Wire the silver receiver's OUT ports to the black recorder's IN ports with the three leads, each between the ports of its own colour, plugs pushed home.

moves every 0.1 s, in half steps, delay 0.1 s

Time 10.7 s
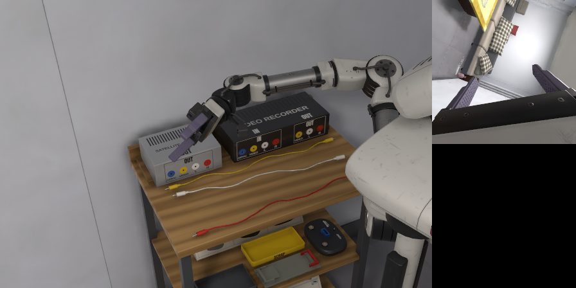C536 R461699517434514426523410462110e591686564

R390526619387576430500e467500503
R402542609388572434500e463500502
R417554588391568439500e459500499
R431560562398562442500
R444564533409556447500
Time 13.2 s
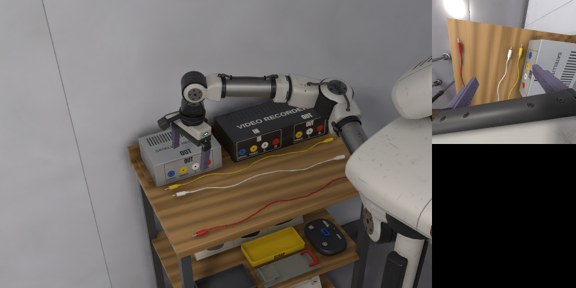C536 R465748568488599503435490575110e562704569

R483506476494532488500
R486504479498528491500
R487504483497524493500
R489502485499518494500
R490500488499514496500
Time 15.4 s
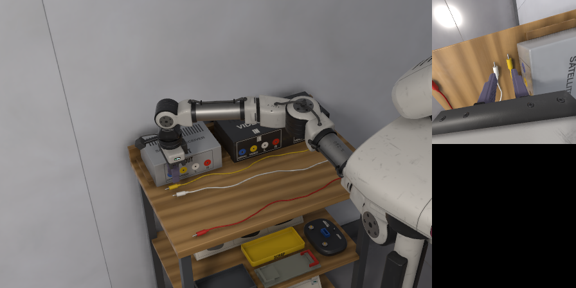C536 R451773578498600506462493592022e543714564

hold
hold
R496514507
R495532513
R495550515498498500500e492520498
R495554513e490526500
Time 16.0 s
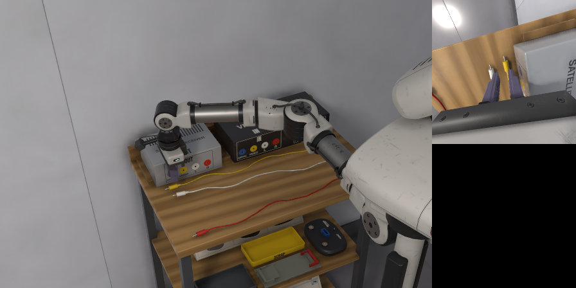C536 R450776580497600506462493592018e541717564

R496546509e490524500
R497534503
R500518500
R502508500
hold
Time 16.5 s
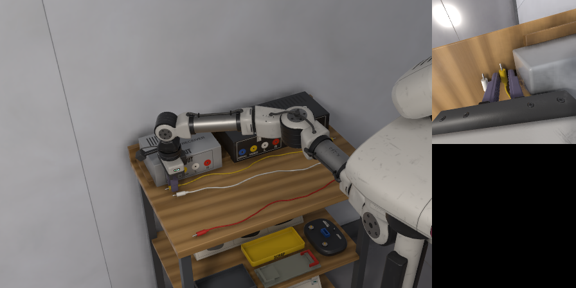C536 R449787582497600505461494592018e540722564

hold
R500500500500500500482
hold
hold
hold
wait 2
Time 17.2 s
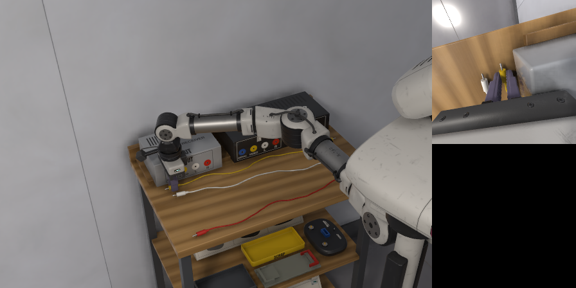C536 R449787582497600505461494592011e540722564

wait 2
R506480493500502500500
R511460488500508500500
R513454487500524500500
R510466490498544500500e504474499
R510472492496558499500e503474497
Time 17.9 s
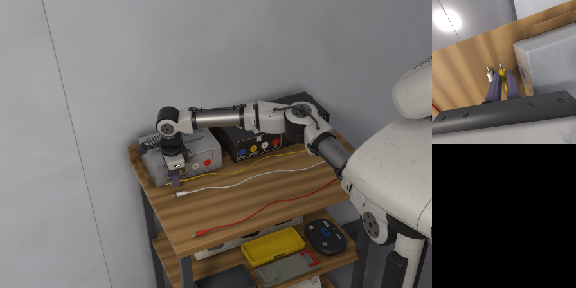C536 R452779580498600506477494597011e542717564

R512472492496564499500
R514474491498564500500
R516476493498564502500
R519480496498566502500e516478503
R521482497496566501500
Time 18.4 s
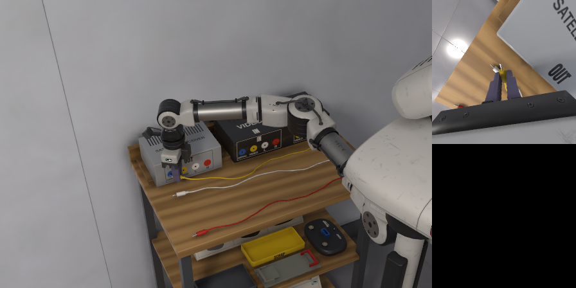C536 R455773578500600504527496596011e544713565

R523486497496566501500
R526492502498566502500
R525502506498566502500e527488508
R522512511498564502500
R511520513498558502500
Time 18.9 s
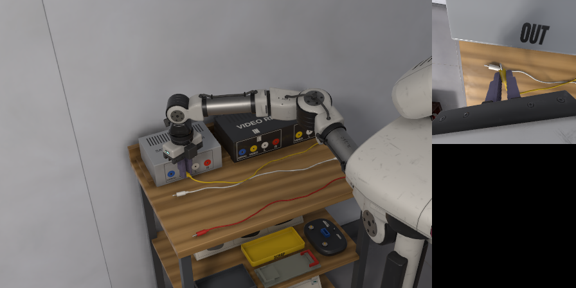C536 R461772579500600501576499565011e550710566

R505526515498550502500
R498532518500530500500
R493534521
R493524513
hold
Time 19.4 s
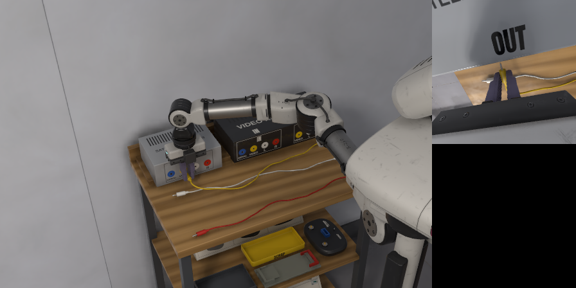C536 R461779583500600500591500540011e550713567

hold
hold
hold
R497500503
R496498509
R495498511
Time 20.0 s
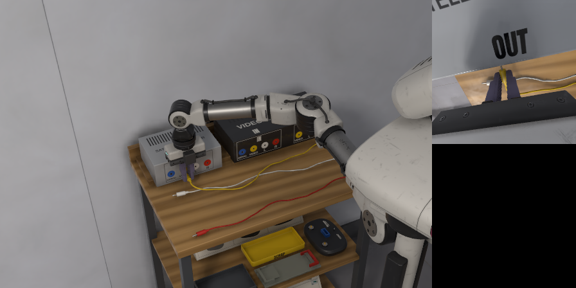C536 R461779584500600500591500541011e550714567

R495498511e495498497
R493500511e495496495
R495500511
R495500511500502500500
R495500513
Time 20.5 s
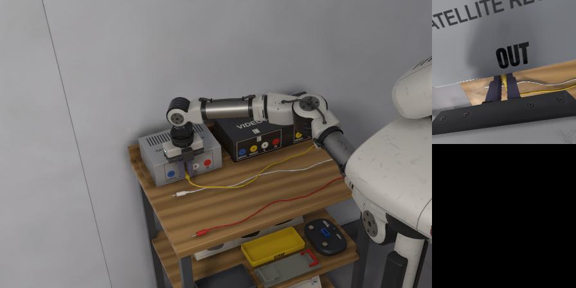C536 R460779586500600500591500541011e548714566

R493498515
R493498515
R493498515
R493498515
R492498517
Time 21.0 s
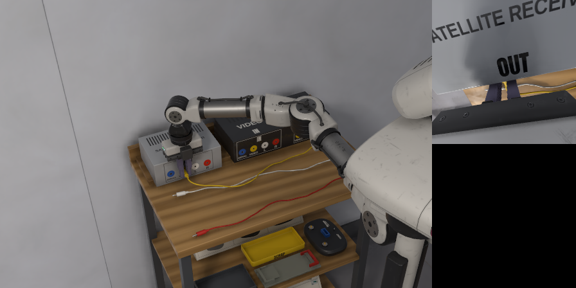C536 R459779588501600499592500540011e546715566

R493498515
hold
hold
R497498503
R500498498
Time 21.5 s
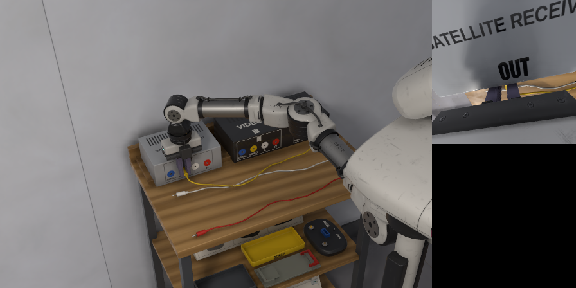C536 R458779589501600499592499540011e544716565

hold
hold
hold
R500498500500500500517
hold
hold
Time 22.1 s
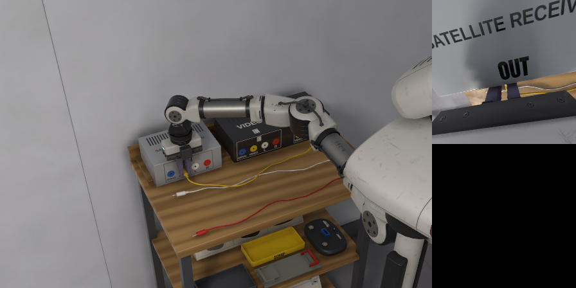C536 R458779589500600500592500540011e546715566

R500498500
hold
hold
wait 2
R505478495
R517456489
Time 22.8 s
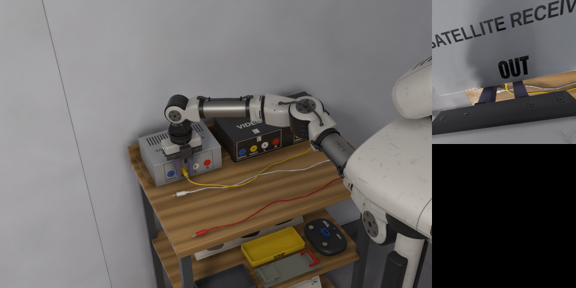C536 R458779589500600500592500540028e546715566

R547448482500510500500e561454512
R580458481500522502500e592448520
R611474500500534500500e616454522
R626484524500542500500e623468519
R632494542498548500500e623474511
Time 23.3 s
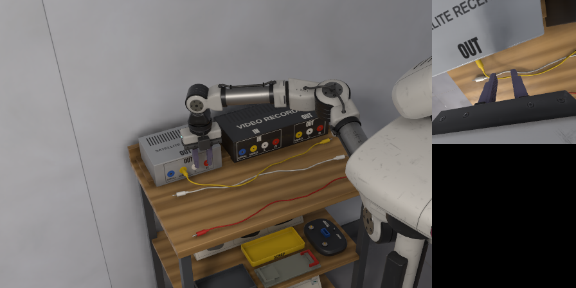C536 R476769587499600501597500524028e562705569

R630498550498552500500e619494508
R629498555498554500500e614510505
R627498555498554500500e609508498
R627498555498554500500e599494487
R627498555500554500500e595488480
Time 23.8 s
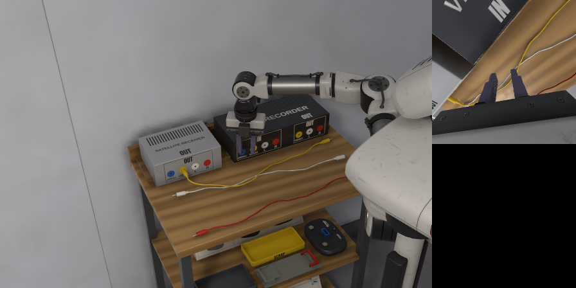C536 R509768600499600500598501478028e592704571

R627498555500556500500e587490476
R627498555500556500500e582490473
R627498555500554498500e579514477
R627500555500552498500e575524478
R625504556498550500500e564520477
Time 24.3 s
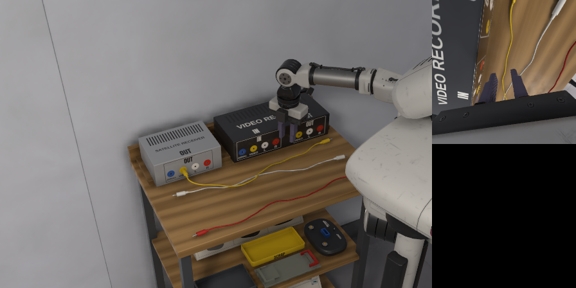C536 R541767614500600501576501435028e615702565

R622504558500546500500e555508475
R611510555500540500500e539508482
R591518551500532500500e527512488
R560526542500522500500
R536528533500512498500
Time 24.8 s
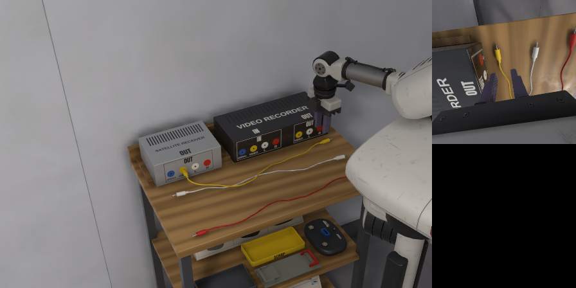C536 R569770628499600500548501412028e628706560

R515518518
R503506507
hold
hold
R500518502
R499534506
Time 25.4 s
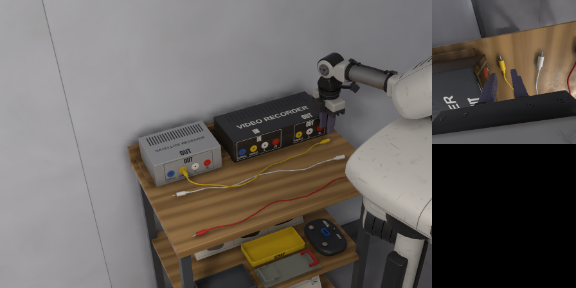C536 R572773632500600500546500411028e628709561

R496550507
R497554505
R498546502e499518504
R498532500
R498518500
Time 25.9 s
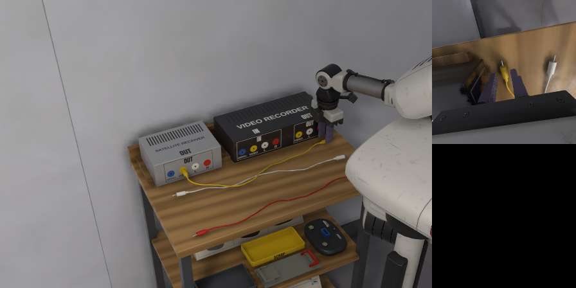C536 R571784633500600500546500411028e627715563

hold
hold
hold
R500500500500500500472
hold
hold
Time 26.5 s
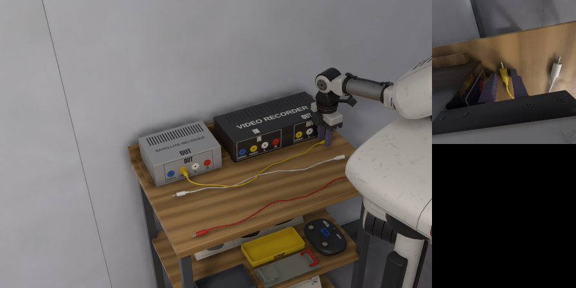C536 R571787633500600500546500411028e627716563

hold
hold
hold
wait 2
R502478492500498500500
R498456481500494500500
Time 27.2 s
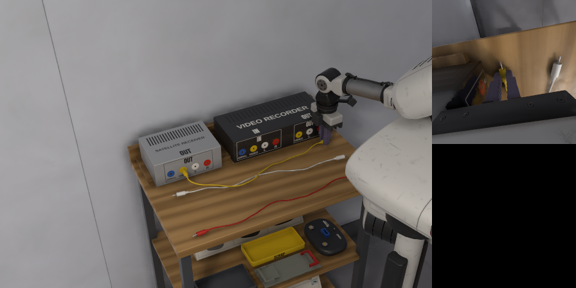C536 R571787633500600500546500411011e627716563

R482438469500476500500
R464438461500458500500e500464492
R442452456500444500500e490470498
R428468455500438500500e480480506
R420482455498436500500
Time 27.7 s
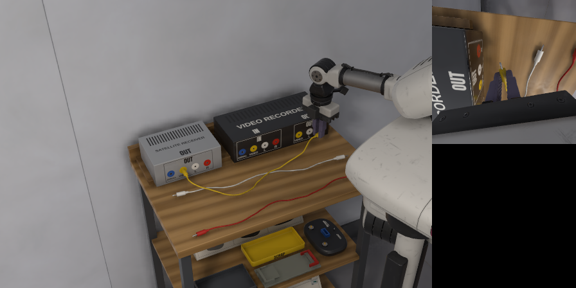C536 R562773624500600501571501430011e628708561

R421488460498436500500
R420494462500436500500
R422496464500436500500e463504518
R420498464500436500500e456504521
R418498463500438500500e454504521
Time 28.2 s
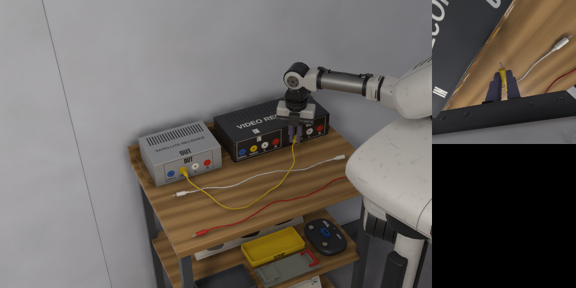C536 R542771614500600500598500480011e620709565

R414502462500438500500e450510522
R413508466500438500500e444514522
R415520475500442500500e438518523
R425530485500452500500e438520521
R451538501500472500500
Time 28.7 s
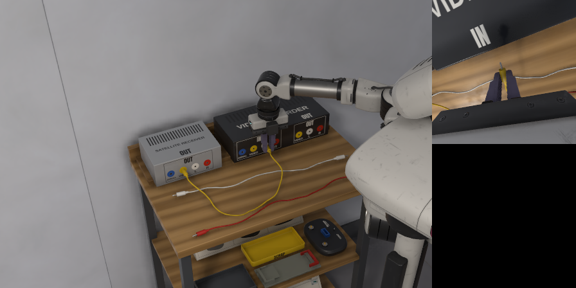C536 R521773605500600500595500533011e606711570

R475538513
R491524512
hold
hold
R502500500
hold
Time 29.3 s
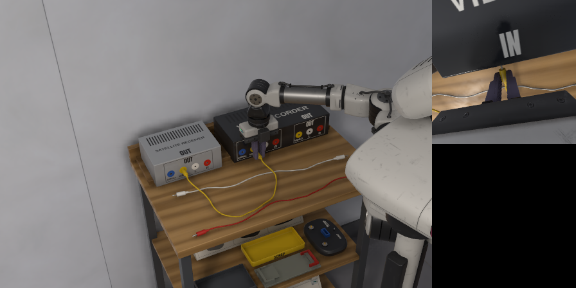C536 R516779607500600500592500540011e600716573

hold
hold
R502500500
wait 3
R498500502
R497498505
R496498509500498500500
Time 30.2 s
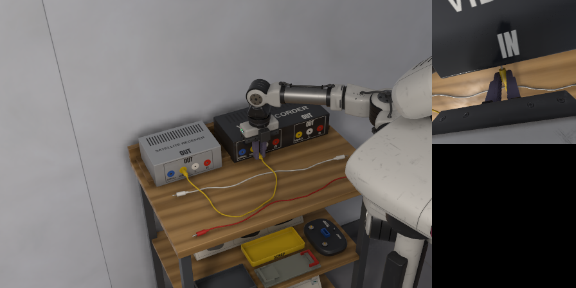C536 R516779607500600500592500540011e600716573

R495498511
R493500511
R493500511
R495500511
R495500513
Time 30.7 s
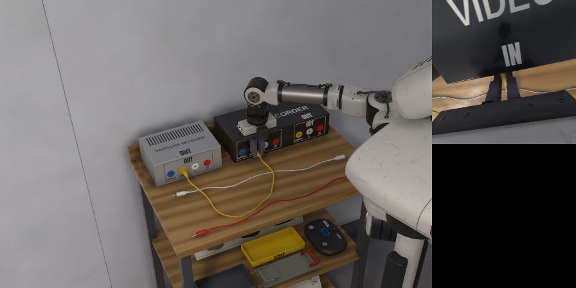C536 R515779610500600500591500541011e598716573

R493500513
R493500515
R493500513
R493500515
R492500517
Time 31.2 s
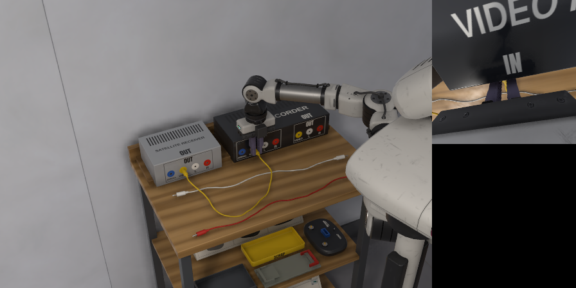C536 R514779612500600499591500541011e595717574

R493500515
hold
hold
R497500503
R500500498e509490498
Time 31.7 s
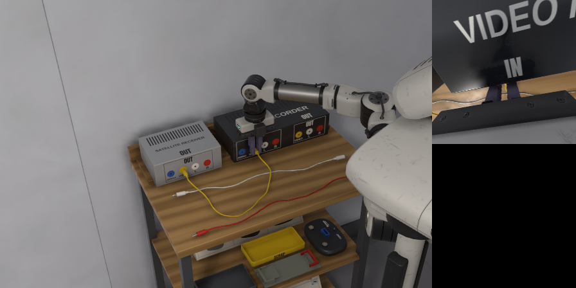C536 R514779613501600499591500541011e594718574

R501500496
hold
hold
R500498498498500500517
R500498500
R500498500500500500500
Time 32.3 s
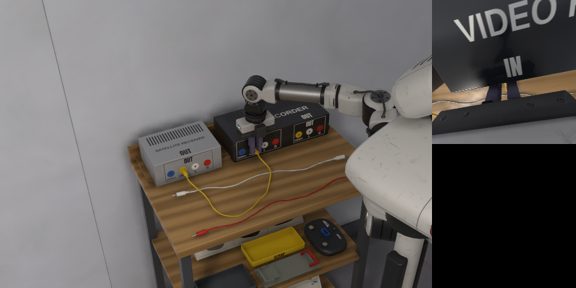C536 R514779613500600500591500541011e595716574

R500500500
hold
hold
hold
hold
R499478494
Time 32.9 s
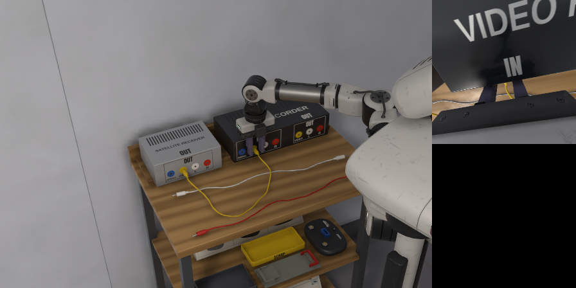C536 R514779613500600500591500541028e595716574

R498456481500498500500
R487448456500484500500
R472458430500468500500e497474495
R447474425500452500500e473484500
R426484434500444500500e446492504
